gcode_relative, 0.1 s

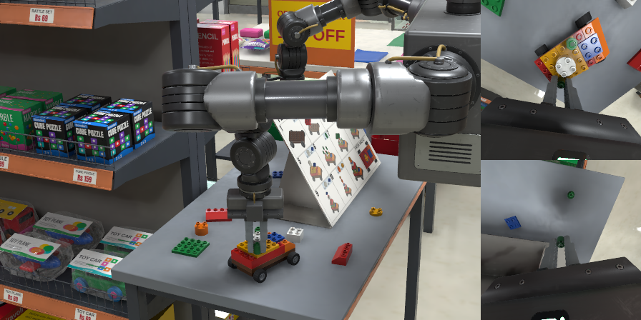R 520 -501 100, 0 0 -100, 28 -96 0, 14. L 411 149 75, 0 0 -100, -96 -28 0, 14. Base. Camera -15 1354 788, 33 -87 -38, -94 -34 -4

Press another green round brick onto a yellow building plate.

T1 G91 G1 X0.0 Y0.0 Z0.0 A0.0 B0.0 C0.0 S0.4
T2 G91 G1 X0.0 Y0.0 Z0.0 A0.0 B0.0 C0.0 S28.9
